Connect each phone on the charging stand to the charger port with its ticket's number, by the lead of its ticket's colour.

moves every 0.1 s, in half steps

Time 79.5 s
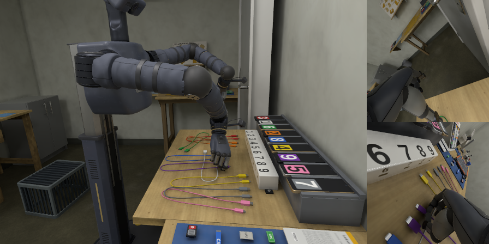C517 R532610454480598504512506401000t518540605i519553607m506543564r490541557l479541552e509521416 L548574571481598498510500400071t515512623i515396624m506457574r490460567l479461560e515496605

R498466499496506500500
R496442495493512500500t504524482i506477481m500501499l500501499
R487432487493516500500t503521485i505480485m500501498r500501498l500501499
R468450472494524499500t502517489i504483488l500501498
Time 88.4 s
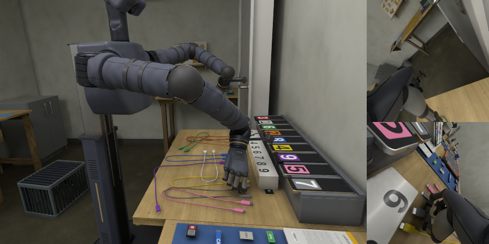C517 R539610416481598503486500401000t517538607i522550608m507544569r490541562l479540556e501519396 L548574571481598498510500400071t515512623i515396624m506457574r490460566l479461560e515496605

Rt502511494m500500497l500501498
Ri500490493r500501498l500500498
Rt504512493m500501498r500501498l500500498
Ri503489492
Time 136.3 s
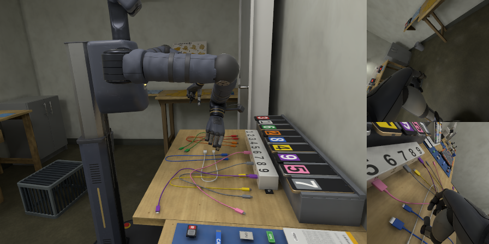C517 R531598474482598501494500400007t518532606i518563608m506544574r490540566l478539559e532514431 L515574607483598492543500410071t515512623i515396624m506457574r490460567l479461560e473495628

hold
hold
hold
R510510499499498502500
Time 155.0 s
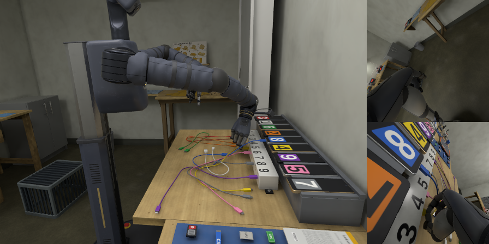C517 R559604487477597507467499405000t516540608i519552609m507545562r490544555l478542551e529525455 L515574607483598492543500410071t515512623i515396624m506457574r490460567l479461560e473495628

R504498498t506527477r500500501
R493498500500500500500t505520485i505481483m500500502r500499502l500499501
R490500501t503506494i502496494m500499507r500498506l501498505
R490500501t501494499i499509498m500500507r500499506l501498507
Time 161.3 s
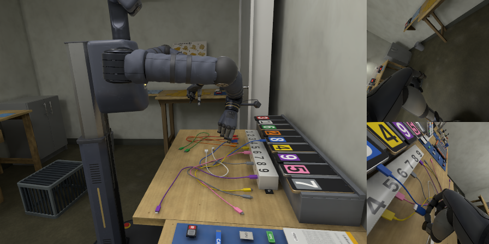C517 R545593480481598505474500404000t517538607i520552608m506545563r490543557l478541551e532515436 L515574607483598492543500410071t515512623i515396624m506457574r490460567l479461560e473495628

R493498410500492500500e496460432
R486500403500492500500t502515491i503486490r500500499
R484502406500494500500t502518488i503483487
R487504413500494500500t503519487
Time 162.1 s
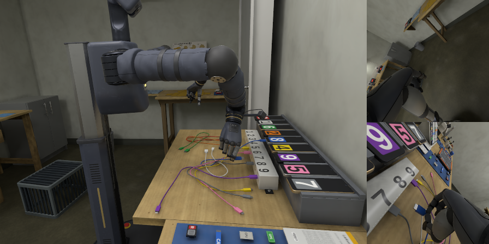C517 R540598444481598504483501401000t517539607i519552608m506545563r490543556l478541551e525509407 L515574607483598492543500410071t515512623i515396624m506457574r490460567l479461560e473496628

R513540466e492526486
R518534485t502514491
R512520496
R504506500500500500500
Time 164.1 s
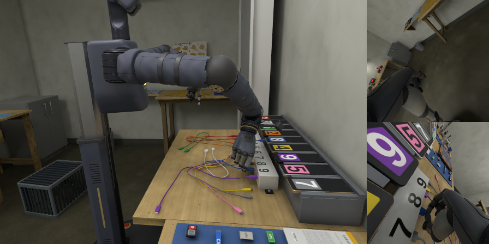C517 R550603438478597505472499404000t517539607i519552609m506545562r490543556l478541551e525515408 L515574607483598492543500410071t515512623i515396624m506457574r490460567l479461560e473495628

R515500498
R518498497
R518498497
hold
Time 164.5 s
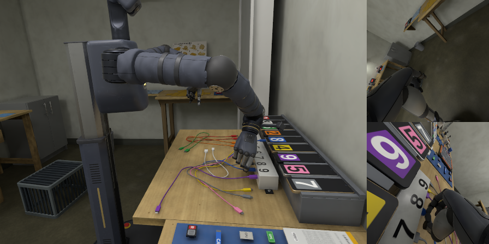C517 R551604438477597505472499404000t517540608i519553609m506545562r490543556l478541551e526515409 L515574607483598492543500410071t515512623i515396624m506457574r490460567l479461560e473495628

Rt506527477i507474475
hold
hold
R503498499500500500500t505524480i506476478m500500501r500500501 L506504482500496500500t500492501i500508501
R494498499t503513489i503487488m500498504r500498503l501498502 L507508460500490500500t500488501i500512501
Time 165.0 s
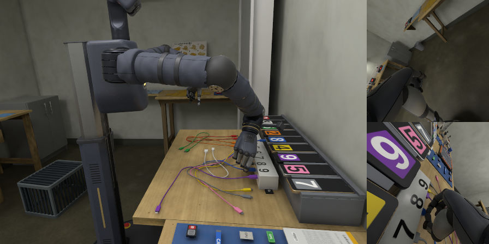C517 R551603437478597505472499404000t516540608i519553609m506545562r490543556l478541551e526515409 L515574606483598491544500410067t515510624i515399625m506457574r490460567l479461560e474495627

R491500499t501498497i500503497m500497507r500499505l501499504 L512512433500484500500t500487501i500511500
R490500501t501492499i499510499m500499510r500499505l501499505 L512516409500480500500t500489497i500506498
Rt500491500i498511500m500501508l500499504 L512518395500476500500t500489490i500509488
R496494500t500493501i499507501m500502504r500500502l500500502 L512520386500474500500t501488483i501511482e582510442
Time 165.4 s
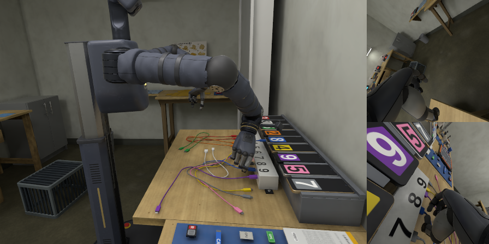C517 R550603438477597505472499404003t518534606i518561607m506543573r490541562l478539556e525515408 L518577587485598490557500418042t515492621i515414623m506457574r490460567l479461560e488496619

R496482500499494497500t500498500m500501502r500500502l500500502 L515522381499472502500t501492486i501509485e576510438
R493468496500488496500i500499500r500500502 L517522382497472501500t501489492i501509493e573518432
R485452482500486496500r500500502l501500502 L517520382498472499500t501489497i501510499e563518433
R477442465499488495500 L514520383498472499500t500489499i501512500
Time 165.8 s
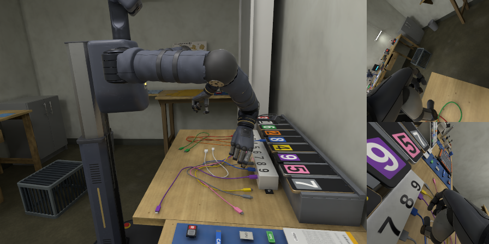C517 R548597436480598504479500402006t517532606i518562608m506544574r490541564l478539558e523510403 L521582561487598487572501431021t517479607i517428608m506457574r490460567l479461560e504499604

R471444443500496496500r500499501 L513522382498472499500t500492500i500505500
R468446425501504498500r500499501e451462426 L515520381498472499500i501505500
R464448413499508502500e440462422 L515522381498472499500t501497500
R460446406499510502500 L517522382498472499500t500503499i501504499r500499499
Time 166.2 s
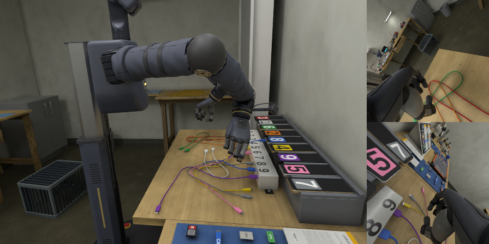C517 R541585421482598504479500402006t517532606i518562608m506544574r490540566l479539559e513501388 L524587535490598484585501448009t517470607i518436608m506457574r490460567l479461560e515506588

R463446410499508502500 L516522384498472499500t501493495i502513494m500500497r500500498l500500498
R467450419500508500500 L516520384498472499500t500498499i500502499m500499500r500499500l501500500
R473464440 L516522384498472499500t501490497i501507497m500500499r500500499l500500499
R484476460499504502500 L517522386498474499500t500502502i499494503m500500502r500500501l500500501
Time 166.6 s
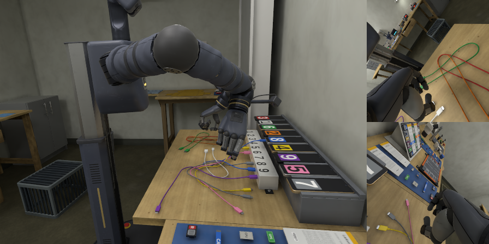C517 R534574403482598506473501404006t517532606i518562608m506544574r490540566l479539559e497499373 L527592509493598483594501467001t518466604i519443605m506456573r490460565l479461559e521514569

R492488481 L515520402498476499500m500500501
L513518424498480499500
L509522454499482497500
L503526479499484497500
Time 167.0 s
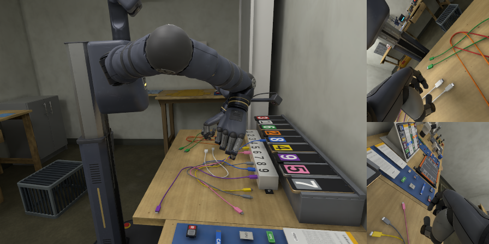C517 R533573401482598505472500404006t517532606i518562608m506544574r490540566l479539559e494499372 L529596492496598482598501483006t518469606i518438608m506456574r490460566l479461559e522519556

L500518496498490499500
L500506500
hold
hold
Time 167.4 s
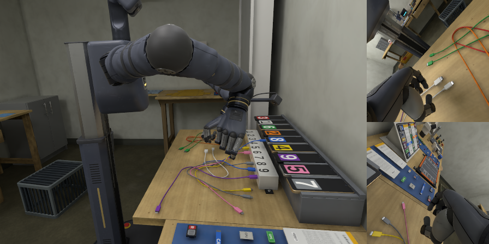C517 R533573401482598505472500404006t517532606i518562608m506544574r490540566l479539559e494498372 L529599491497598481599501487006t518469606i518438608m506456574r490460566l479461559e521521556

L501510510500502500500t500501500i500499500
L502522520500504500500e499504506
L503542523498506499500e497514501
L504554521500506500500
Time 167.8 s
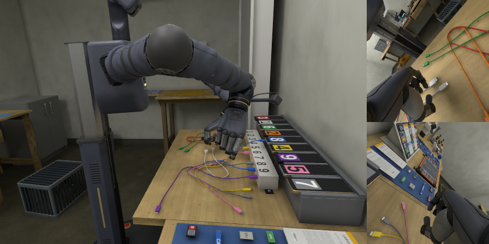C517 R533573401482598505472500404006t517532606i518562608m506544574r490540566l479539559e494498372 L530604494497598481599500484008t518469606i518437608m506456574r490460566l479461559e521523557

L502544513500504500500
L500524504
hold
hold
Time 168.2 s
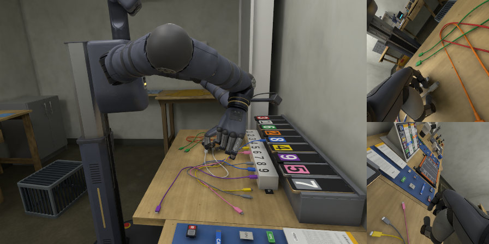C517 R532573401482598505472500404006t517532606i518562608m506544574r490540566l479539559e495498372 L530609495496598481598500483007t518469606i518438607m506456574r490460566l479461559e520526556

L500504500t500496500i500503501
Li500504501
Lt500496500
Lt500497500i501504500
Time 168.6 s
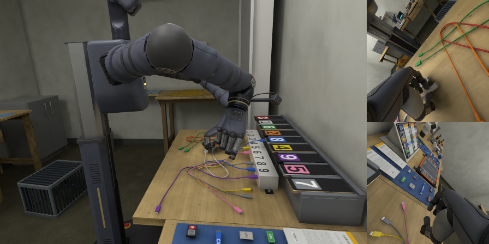C517 R532573401482598505472500404006t517532606i518562608m506544574r490540566l479539559e495498372 L530609495496598481598500483003t518466606i518440607m506456574r490460566l479461559e520526556

Li501504500
Lt500498500i501504500
Lt500498500i500504500
Lt500498500i500504500
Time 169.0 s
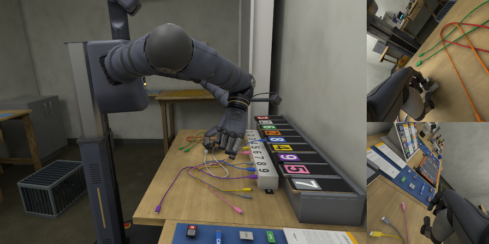C517 R532573401482598505472500404006t517532606i518562608m506544574r490540566l479539559e495498372 L530609495496598481598501483000t518463606i519444607m506456574r490460566l479461559e520526556

Lt500497500i500504500
Lt499497500i500503501
Lt500496500
Lt500497498i500503499
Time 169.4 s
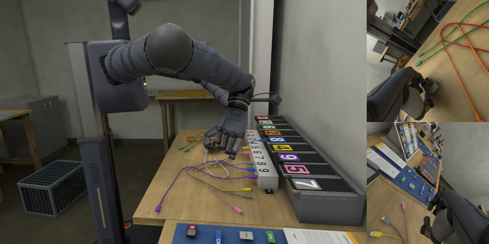C517 R532573401482598505472500404006t517532606i518562608m506544574r490540566l479539559e495498372 L530609495496598481598500483000t517461607i519447608m506457574r490460566l479461559e520526556

Lm500500499r500500498l500500499
Lt501496497i501504498m500500498l500500498
Lm500500498
Lr500499499
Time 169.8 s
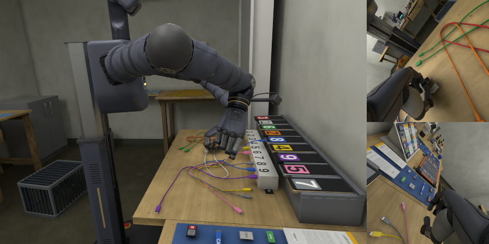C517 R532573401482598505472500404006t517532606i518562608m506544574r490540566l479539559e495498372 L530609495496598481598500483000t518460605i519449607m506457572r490460564l478461558e520526556

Lm500500499
hold
Lt500497499
hold
Lr500500499
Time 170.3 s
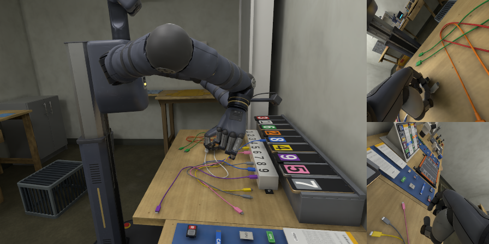C517 R532573401482598505472500404006t517532606i518562608m506544574r490540566l479539559e495498372 L530609495496598481598500483000t518460605i520449607m506457571r490459564l478461558e520526556

hold
L499502502t501499500i500499500r499500500
L498498499t500503501i499495501m500500502r500500502l500500501
L500496500t500506501i498492501r500500502l500500502
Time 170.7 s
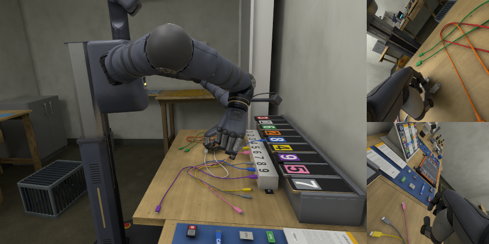C517 R533573401482598505472500404006t517532606i518562608m506544574r490540566l479539559e495498372 L530609495496598481598500483000t518461606i519446607m506457572r490459564l478461558e520526556

L500496500i499492501m500500502r500500502
Lt500504500i499496500
hold
R500500500 Lt500496500i500504500m500500501
L500498500499500502500
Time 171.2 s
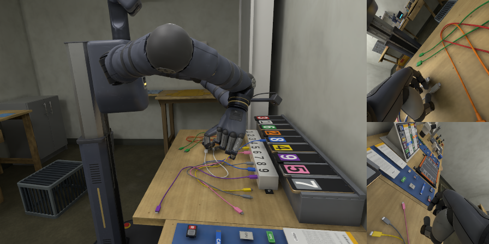C517 R533573401482598505472500404006t517532606i518562608m506544574r490540566l479539559e495498372 L530609495497598481598500483001t517465606i518441608m507457574r490459566l478461559e520526556

Li501505500
Lt500498500i501505500
Li501505500
Lt500499500
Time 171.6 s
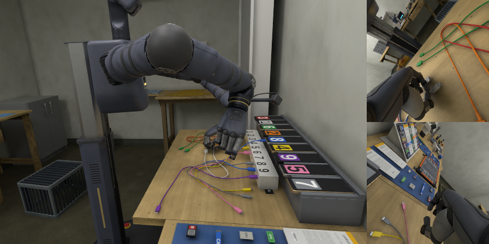C517 R533573401482598505472500404006t517532606i518562608m506544574r490540566l479539559e495498372 L530609495496598480598501483000t517461606i519447608m507457574r490459566l478461559e520526556

Lt500497500
Lt500496500
Lt500497498i500504498m500500499
Li500504498m500500497r500500498l501500498
Lr500500497
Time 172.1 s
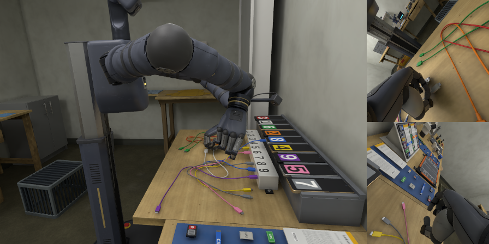C517 R533573401482598505472500404006t517532606i518562608m506544574r490540566l479539559e495498372 L530609495496598480598501483000t517460606i519449608m507457573r490459565l478461559e520526556

Lt501498499m500500497r500500497l501500497
Lm500500497r500500497
Ll500499498
Lm500500498
Lt500498499i500502499r500499499
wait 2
